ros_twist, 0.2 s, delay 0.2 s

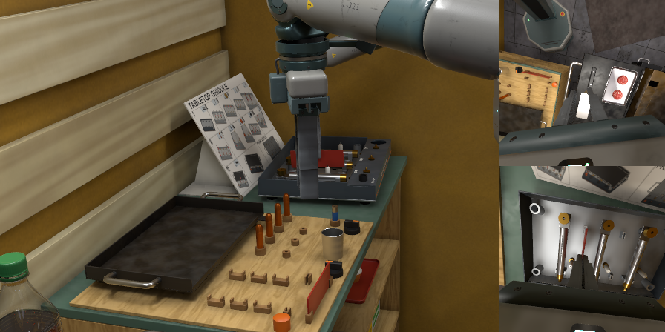R 425 -613 951, -5 2 -100, -30 -95 0, 2. L 542 328 1199, 0 0 -100, 0 100 0, 28. Base. Camera 629 1234 1528, -1 -95 -31, -100 3 -6

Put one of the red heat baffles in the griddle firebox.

right_twist: {linear: {x: 0.003, y: 0.006, z: 0.004}, angular: {x: 0.00, y: 0.00, z: 0.00}}
right_gripper: {position: 0.000}
left_twist: {linear: {x: 0.000, y: 0.000, z: 0.000}, angular: {x: 0.00, y: 0.00, z: 0.00}}
left_gripper: {position: 0.028}
cmd_vel: {linear: {x: 0.000, y: 0.000}, angular: {z: 0.00}}
